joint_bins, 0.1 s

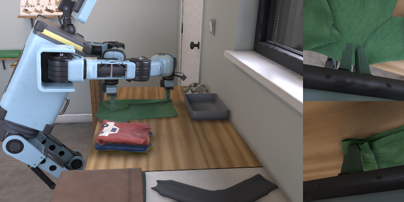R joints 114 4 -93 52 -92 83 -116, 629 -39 17, -1 0 -100, -27 -96 0, 0. L joints 116 -15 -92 97 -93 98 -83, 298 -130 64, 3 15 -99, -26 -95 -15, 8. Torso joints 367. Base. Camera 37 -1469 602, 30 88 -36, 94 -33 0

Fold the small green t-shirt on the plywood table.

130 129 128 130 128 130 127 0 128 130 129 130 128 128 129 26 128 128 128 128
